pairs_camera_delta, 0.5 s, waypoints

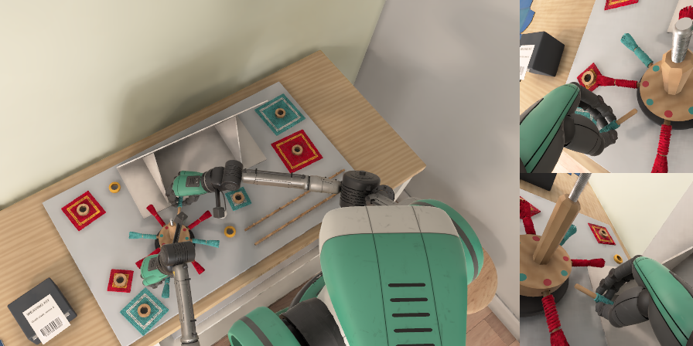R -228 83 1525, -28 44 85, -96 -20 -21, 8, tips 15 36 124, 24 58 126, 7 59 125, -10 43 55, -22 42 51. L -248 271 1420, 21 49 85, 97 -3 -22, 8, tips 15 -34 124, 23 -57 125, 6 -57 125, -10 -42 56, -22 -42 51. Base. Camera 2261, 8 -47 -88

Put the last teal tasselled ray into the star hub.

R: position x=+0 y=+5 z=+5 rotation rx=+0.5 ry=-0.1 rz=+0.5 grip=-8 thumb thumb_x=+3 thumb_y=+18 thumb_z=-7 index index_x=-2 index_y=-9 index_z=-4 middle middle_x=-1 middle_y=-8 middle_z=-3 ring ring_x=+0 ring_y=+0 ring_z=+0 little little_x=+0 little_y=+0 little_z=+0 | L: position x=+1 y=+1 z=+7 grip=-8 thumb thumb_x=+2 thumb_y=-18 thumb_z=-6 index index_x=-2 index_y=+9 index_z=-4 middle middle_x=+0 middle_y=+7 middle_z=-3 ring ring_x=+0 ring_y=+1 ring_z=+1 little little_x=+0 little_y=+0 little_z=+0 | base forward=+0 left=+0 turn_left=+0.0
